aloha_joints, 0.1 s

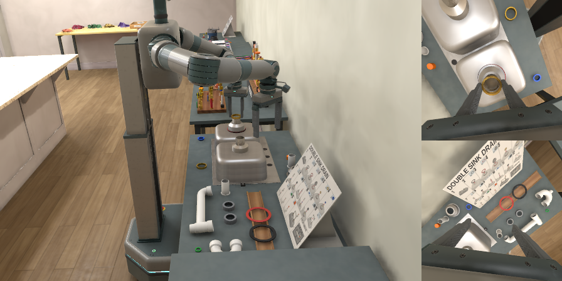R joints 99 69 -109 117 -92 79 -81, 504 -409 359, 0 0 -100, -78 -63 0, 119. L joints 58 42 -88 128 60 -90 159, 415 168 210, 0 1 -100, -95 30 0, 56. Torso joints 851. Base. Camera 275 -1852 984, -1 91 -42, 100 -1 -4
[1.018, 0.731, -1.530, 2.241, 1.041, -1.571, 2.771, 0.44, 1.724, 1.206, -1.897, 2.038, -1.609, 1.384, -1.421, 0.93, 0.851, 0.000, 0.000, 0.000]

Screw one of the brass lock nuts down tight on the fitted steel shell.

[1.007, 0.728, -1.536, 2.231, 1.027, -1.563, 2.767, 0.36, 1.724, 1.206, -1.897, 2.038, -1.609, 1.384, -1.421, 0.93, 0.851, 0.000, 0.000, 0.000]
